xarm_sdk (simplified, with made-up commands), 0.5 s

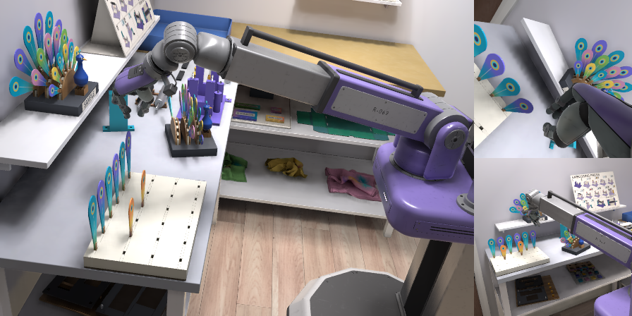R 796 155 162, -1 -37 -93, 99 10 -4, 15, tips 15 32 122, 23 63 123, 6 63 122, -9 32 78, -18 32 70. Base. Camera 535 1206 698, 1 -86 -51, -99 -7 11
arm.set_servo_cartesian([796.0, 154.9, 161.6, -177.3, 21.5, 96.5])
arm.set_gripper_position(140)
arm.move_thumb(15.0, 32.2, 121.6)
arm.move_index(23.4, 62.6, 122.9)
arm.move_middle(6.1, 62.6, 122.4)
arm.move_ring(-8.6, 31.8, 78.3)
arm.move_little(-17.9, 32.4, 69.8)
base.move(0.0, 0.0, 0.0)

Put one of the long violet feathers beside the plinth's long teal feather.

arm.set_servo_cartesian([796.8, 192.3, 148.6, -177.2, 24.1, 96.0])
arm.set_gripper_position(145)
arm.move_thumb(15.0, 32.3, 121.6)
arm.move_index(23.4, 62.7, 122.9)
arm.move_middle(6.1, 62.6, 122.1)
arm.move_ring(-8.6, 31.6, 77.6)
arm.move_little(-17.7, 32.6, 70.5)
base.move(0.1, -0.1, 0.0)
